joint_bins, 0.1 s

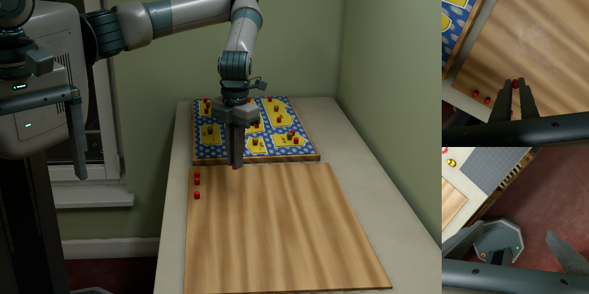R joints 110 60 -80 127 -65 105 -87, 432 -303 331, 0 0 -100, -38 -93 0, 128. L joints 106 66 -121 137 82 -73 145, 412 326 84, 0 -1 -100, 97 -26 0, 14. Torso joints 647. Base. Camera 982 -707 677, -46 78 -42, 86 50 -2

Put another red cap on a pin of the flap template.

127 128 128 128 127 127 128 255 129 145 129 124 128 123 119 0 129 128 128 128
